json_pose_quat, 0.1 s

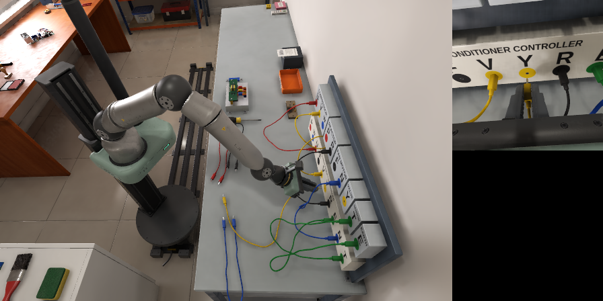R 771 214 900, 71 41 -57, 50 -86 0, 11. Base. Camera 809 -284 1710, -39 48 -79, 84 53 -10
{"arm": {"position": [0.771, 0.214, 0.900], "rotation": [0.121, -0.856, -0.232, -0.447], "gripper": 0.011}, "base": [0.000, 0.000, 0.000]}

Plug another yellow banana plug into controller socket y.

{"arm": {"rotation": [0.121, -0.855, -0.232, -0.447], "gripper": 0.000}}
